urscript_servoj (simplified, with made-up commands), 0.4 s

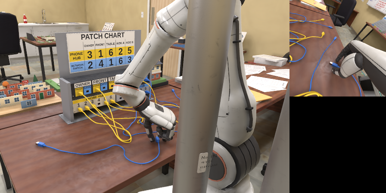R joints -25 7 132 -61 75 134, 450 18 22, 19 -4 -98, -19 -98 0, 14, tips 22 41 177, 23 92 179, 8 61 105, -14 57 94, -31 55 85. Torso joints 369. Base. Camera -305 305 508, 90 -26 -36, -27 -96 2
servoj([-0.4392, 0.1194, 2.3018, -1.0688, 1.3162, 2.3411])
rq_move(228)
set_thumb([0.022, 0.041, 0.177])
set_index([0.023, 0.092, 0.179])
set_middle([0.008, 0.061, 0.105])
set_ring([-0.014, 0.057, 0.094])
set_little([-0.031, 0.055, 0.085])
set_torso([0.369])
set_base([0.000, 0.000, 0.0000])

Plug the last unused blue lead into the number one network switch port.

servoj([-0.4405, 0.1270, 2.3031, -1.0686, 1.3106, 2.3499])
rq_move(255)
set_thumb([0.022, 0.049, 0.177])
set_index([0.024, 0.081, 0.179])
set_middle([0.009, 0.062, 0.106])
set_little([-0.030, 0.056, 0.085])
